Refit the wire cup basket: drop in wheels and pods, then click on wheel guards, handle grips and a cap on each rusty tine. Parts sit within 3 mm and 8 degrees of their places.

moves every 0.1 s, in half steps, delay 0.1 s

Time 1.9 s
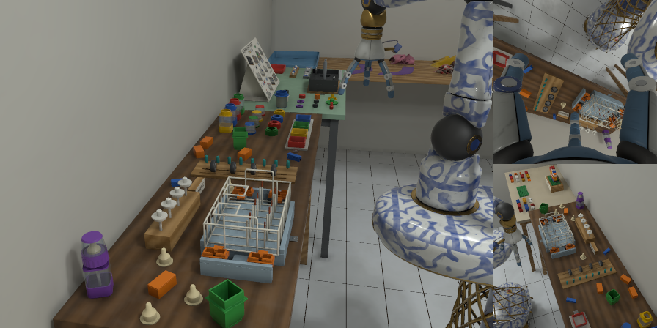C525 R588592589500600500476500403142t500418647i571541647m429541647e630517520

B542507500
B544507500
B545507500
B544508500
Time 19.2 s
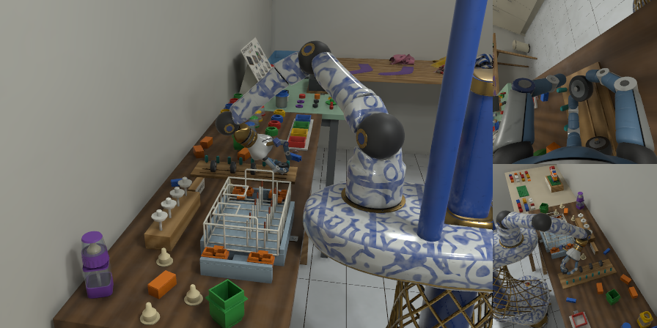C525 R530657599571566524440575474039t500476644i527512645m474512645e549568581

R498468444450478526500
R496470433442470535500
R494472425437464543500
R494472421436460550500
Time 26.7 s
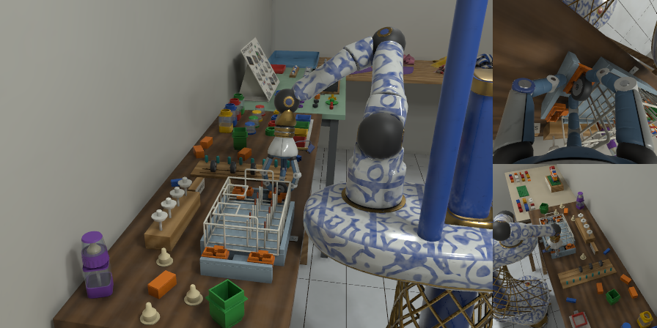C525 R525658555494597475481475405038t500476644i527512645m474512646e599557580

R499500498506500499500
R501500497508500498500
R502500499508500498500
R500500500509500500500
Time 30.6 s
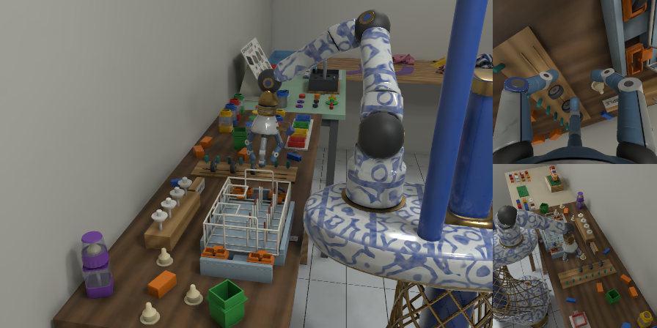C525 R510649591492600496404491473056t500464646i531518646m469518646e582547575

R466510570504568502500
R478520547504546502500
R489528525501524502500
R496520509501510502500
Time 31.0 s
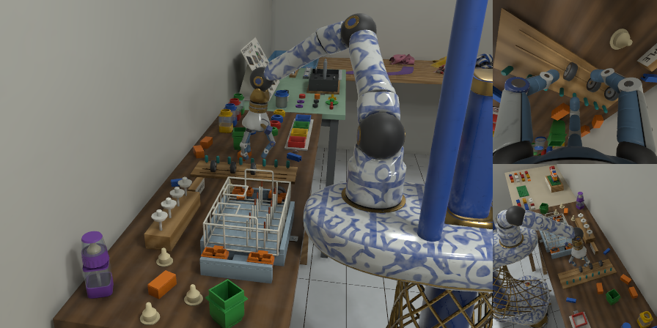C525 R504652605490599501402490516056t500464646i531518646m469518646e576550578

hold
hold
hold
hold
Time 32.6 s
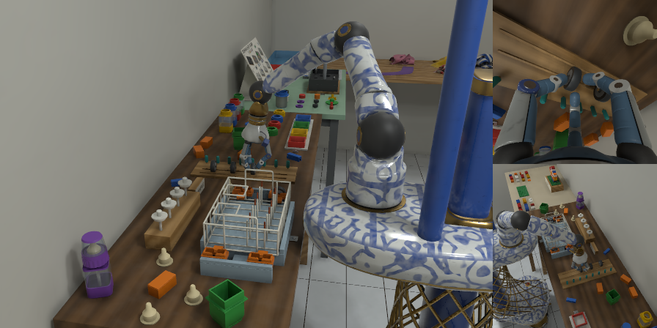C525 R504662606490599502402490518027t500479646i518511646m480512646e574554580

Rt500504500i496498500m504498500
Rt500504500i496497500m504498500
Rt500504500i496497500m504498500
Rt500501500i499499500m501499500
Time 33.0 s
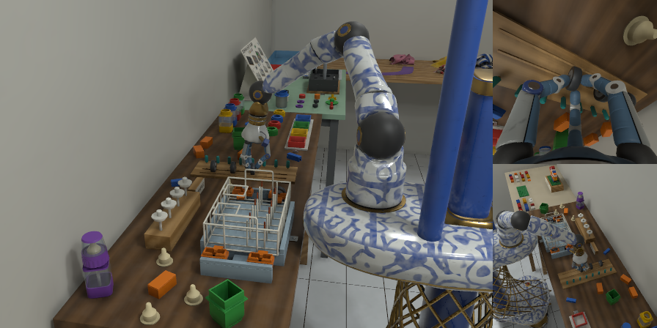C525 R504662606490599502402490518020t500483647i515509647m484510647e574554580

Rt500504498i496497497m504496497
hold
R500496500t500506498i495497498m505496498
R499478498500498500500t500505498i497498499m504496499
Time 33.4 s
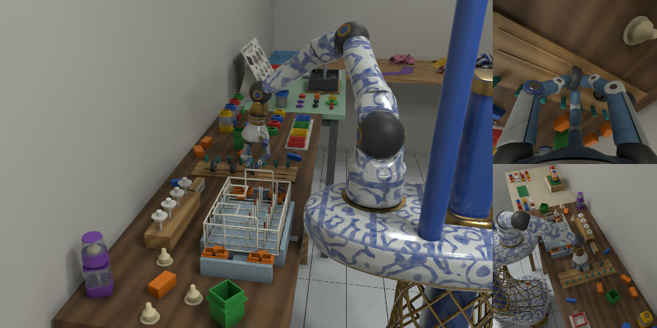C525 R504662606490599502402490518017t500483647i513508645m485510646e574554580

R499460494502492499500
R496454468501468497500
R491456440501442497500i498497499m503496498e509478483
R489462421499426498500e508482486
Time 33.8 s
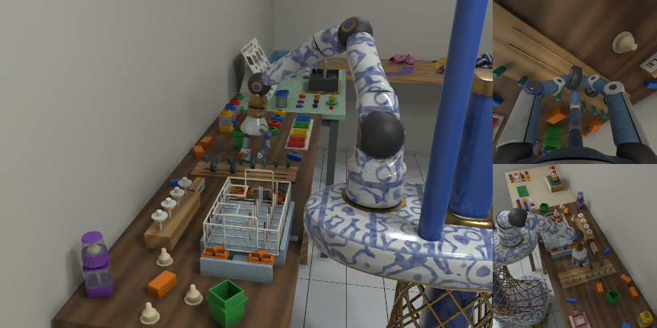C525 R503654601491600501400491501017t500483647i512509646m485509647e575551578

R489468412498416497500
R487472408497410499500
R487476408496412500500
R489476407495412503500t500505498i499496499m502495498
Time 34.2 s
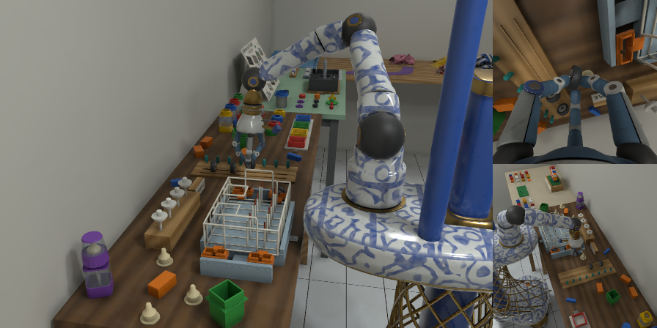C525 R500647582493600495419492442017t500483647i512508646m486509646e577548576

R487480408495414503500
R487492416495420503500
R488506426496432505500
R492522449496458505500
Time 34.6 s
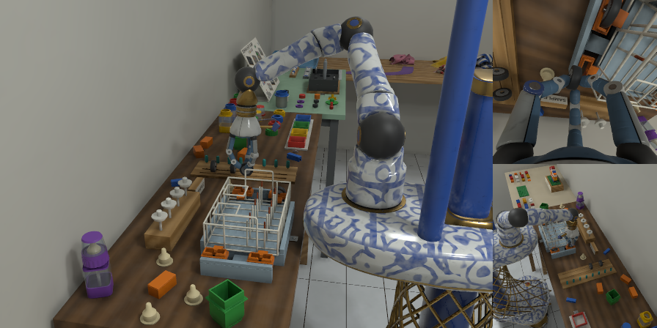C525 R498644563497599489468488406017t500483647i513508646m485509646e575551578

R496530472497482502500
R499522489
R501508497
R500500500500500500500
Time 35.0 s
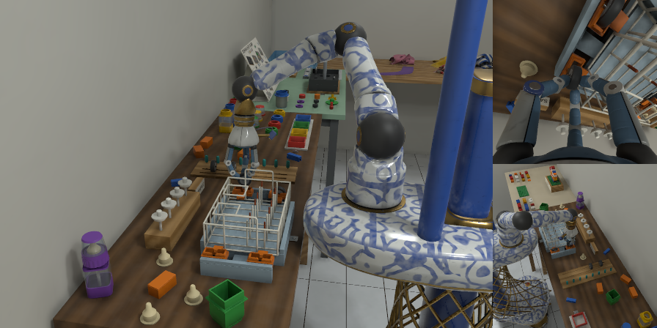C525 R497649557497599487481486403017t500483647i513508646m485509646e572555580

hold
hold
hold
R498504504496508500500
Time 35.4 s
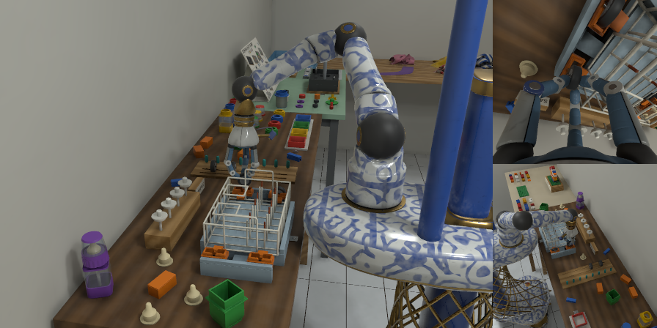C525 R497649557497599487482486403017t500483647i513508646m485509646e572555580

R494510506491514500500
R493516504491514500500
R496518500493510499500
R498514497492504502500
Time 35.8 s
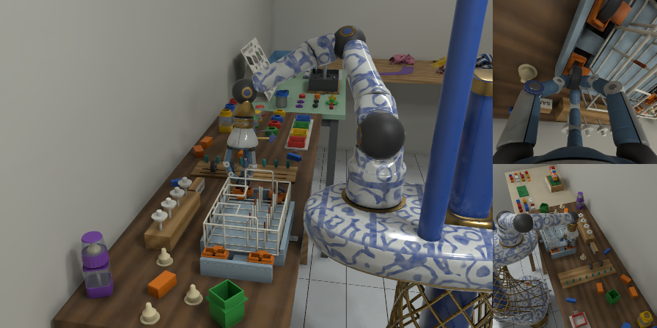C525 R496651558496598482473481405017t500483647i513508646m485509646e572558582

R500508496489502504500
R501504497
R499506498
R499514498
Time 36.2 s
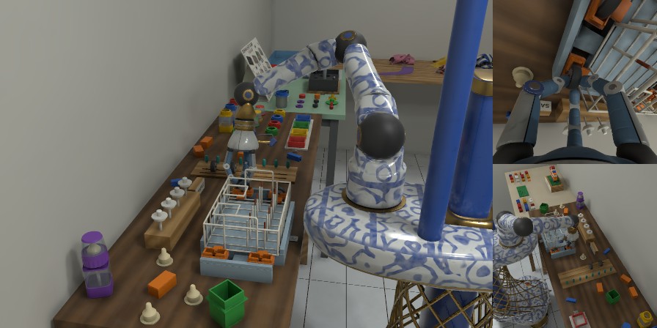C525 R495654557494597476472476407017t500483647i513508646m485508646e573561584

R500518500
R500512500
Rt500506497i499496499m502498499
hold
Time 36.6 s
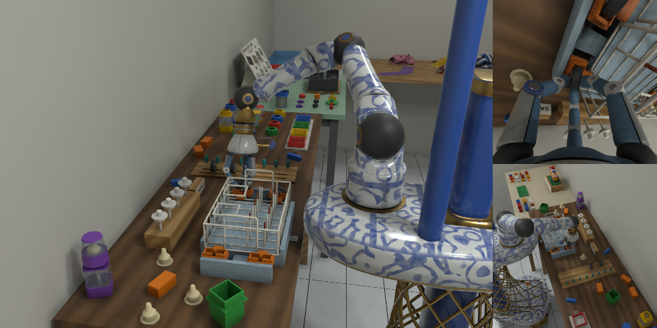C525 R495656557494597476472476407017t500483647i513508646m485507646e573562585

hold
Rt500503499i499498499m501499499
Rt500500501i499500500m500499500
R500500500498500501500t500499500i501500500m499500500
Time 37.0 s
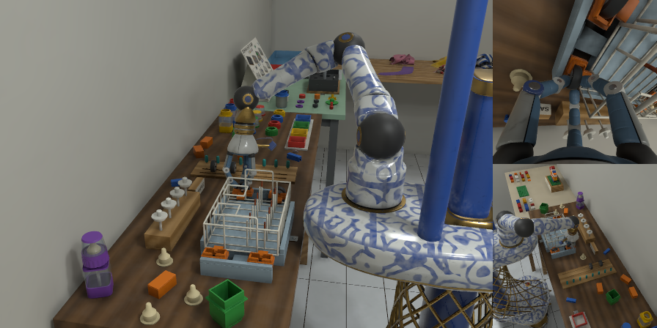C525 R495656557494597476472476407017t500483647i513509646m485508646e573562585

Rt500498500i502500500m498501500
Rt500498500i503501500m498501500
R500500500t500497500i503501500m497502500
Rt500493500i508504500m493504501
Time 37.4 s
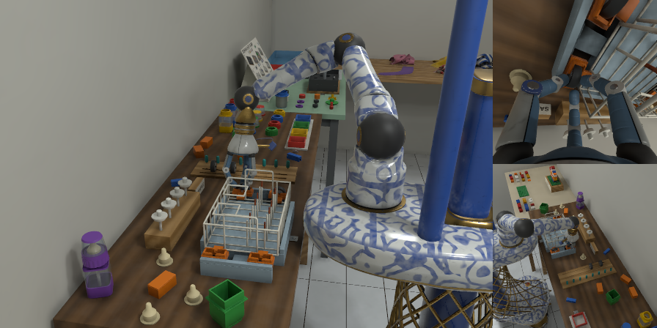C525 R495656557494597476472475407022t500480647i515510647m483509646e573563585

Rm495504501
hold
hold
Rm499501500
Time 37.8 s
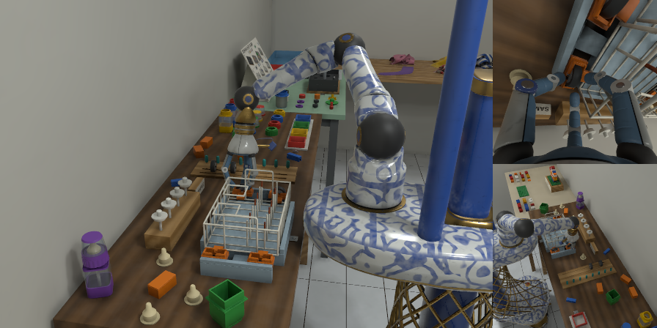C525 R495656557494597476472475407035t500474647i522513647m478512647e573563585

Ri501500500
hold
R501496502t500498500i502501500m498501500
R503480505t500493500i506503500m494504500
R502460512500502500500t500491500i508504500m492505500
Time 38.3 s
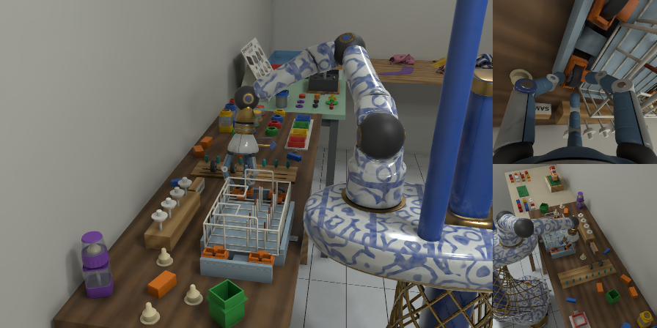C525 R496655558494597476472475407039t500473647i524514647m476513647e573563585

R499450526501514497500
R497450543503528494500
R488468569506552490500
R482486591508574486500
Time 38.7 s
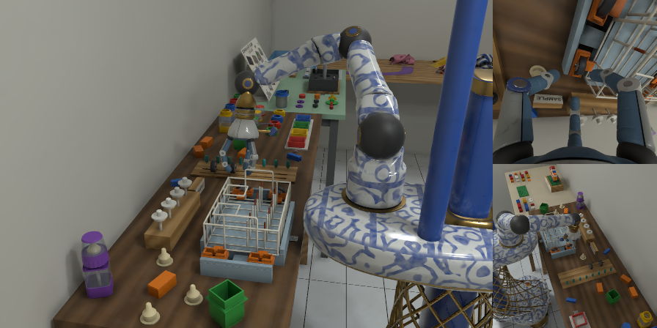C525 R495645568493598480451479416055t500465647i531518647m469518647e576556582

R479502597509584488500
R478510600510588490500
R479514601509590492500
R479516601509590495500
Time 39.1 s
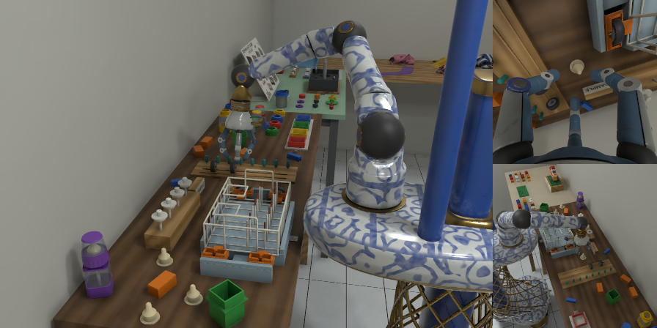C525 R491646590491599491408488462055t500464647i531518647m469518647e570554579

R480518594508584498500
R483522579507572501500
R488530553507548501500
R495534528504526500500
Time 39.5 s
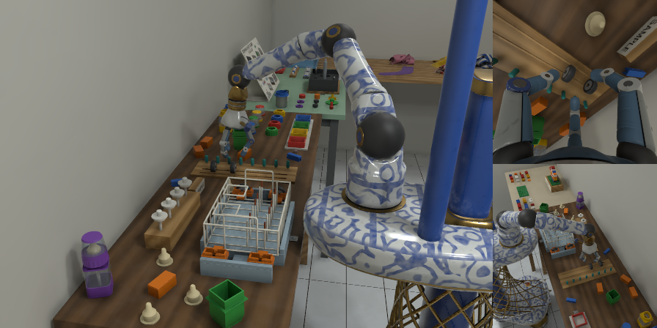C525 R487650606490599500401490509056t500464647i531518647m469518647e565556580

R497522511503512501500
hold
hold
hold
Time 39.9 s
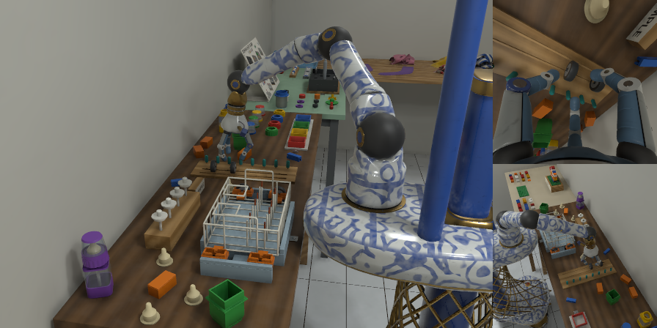C525 R487654608490599502402490517056t500464647i531518647m469518647e562558580

R500500500
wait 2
R499516503t500506500i495498500m505497500
R500532504
R499538503498502501500t500507500i495498500m505497500e500528516
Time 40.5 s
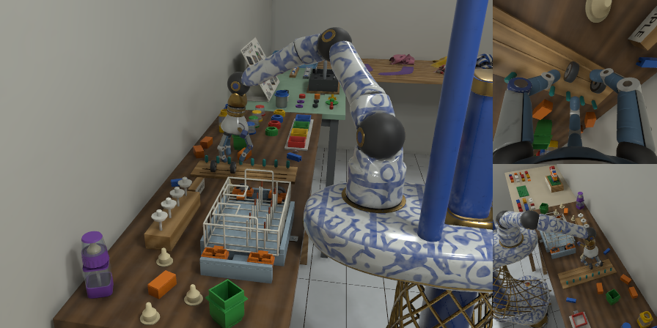C525 R487658609490599502402490517048t500469647i528516647m472516647e562560581

R501532502t500507500i496497500m505497500e503524514
R501518502t500507500i496497500m505497500e502514508
Rt500507500i496497500m505497500
Rt500506500i495497500m505497500
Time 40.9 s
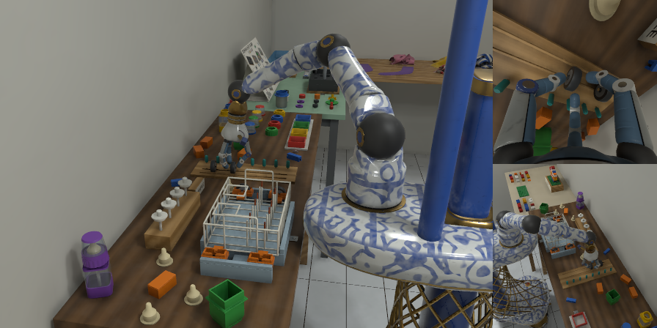C525 R487662609490599501402489518034t500477647i523513647m478513647e562563583

R500500500t500506500i495497500m505497500
Rt500506500i495497500m505497500
Rt500506500i495497500m505497500
Rt500507499i500500499m501499499
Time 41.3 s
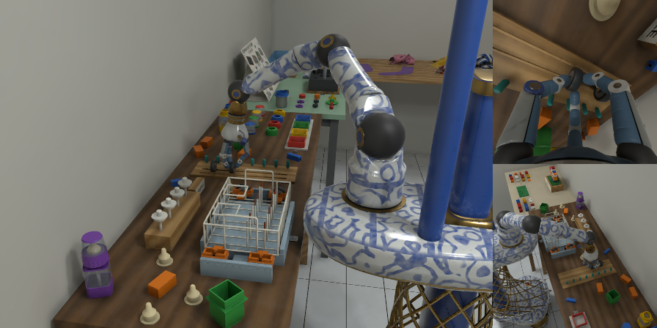C525 R487662609490599502402489518024t500483648i519511647m482510647e562563583

Rt500504498i497498498m503497498
Rt500505497i495496497m506495497
Rm506495497
hold
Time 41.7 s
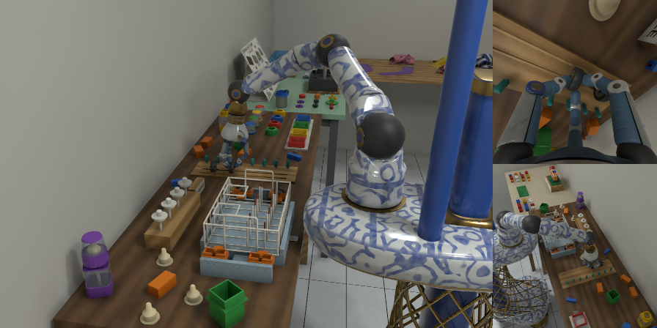C525 R487662609490599502402489518020t500485647i516510646m484510647e562563583

Ri498498500
hold
hold
R500480500m503495498
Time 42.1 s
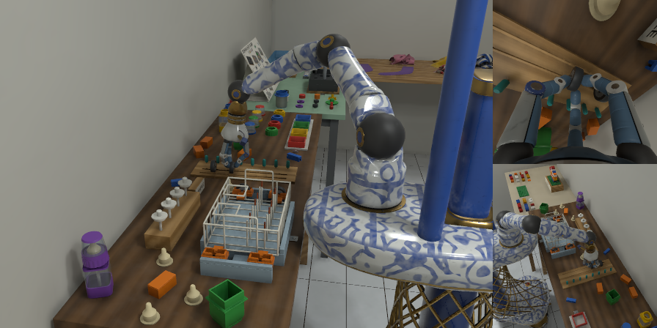C525 R487662609489599502402489518019t500484647i515510646m485510646e562563583

R500460500
R500440500
R501428497
R505412488500502500500
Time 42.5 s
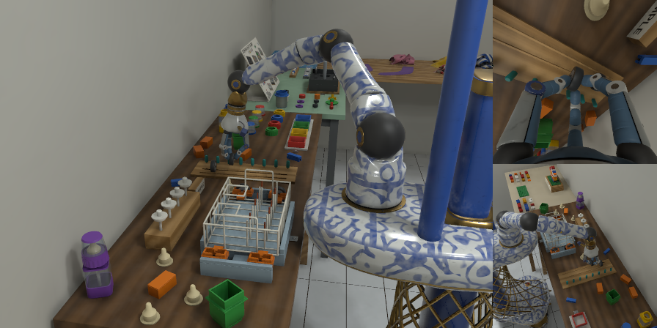C525 R487652609489599502402489518019t500484647i515510646m484510646e563560582

R511400475499504498500
R521404451498508497500i500497499m503494498
R530418428497514495500
R537438408496518493500e526426437
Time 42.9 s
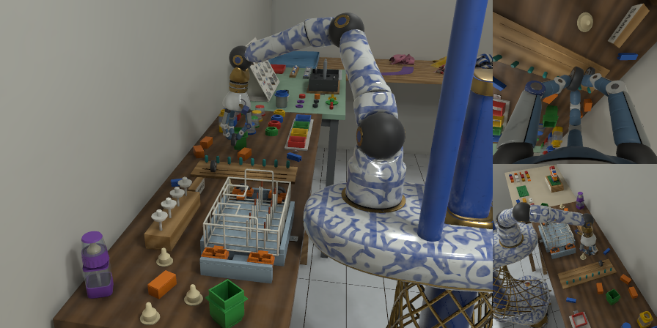C525 R491630599491600502404491525019t500484647i516509646m484510646e570544572

R541456398495520491500e524430429
R543464393495520491500
R544468395496520493500
R541470406496518493500
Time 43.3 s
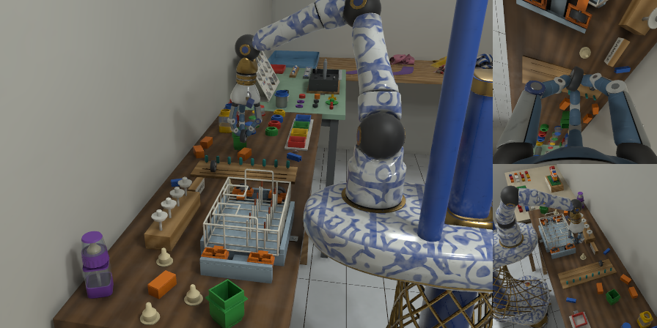C525 R500621576496600501408495539019t500484647i516509646m484510646e576529555

R535474420498516492500
R525482440497512495500
R517488458497508495500
R509494479
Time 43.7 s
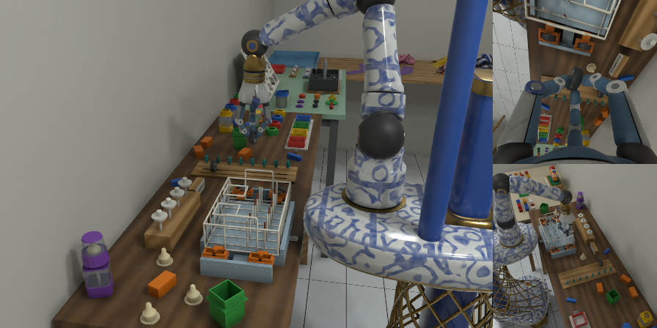C525 R505617563499600501412499547019t500484647i516509646m484510646e578523542

R503498494497502499500
R500500500
hold
R500500496
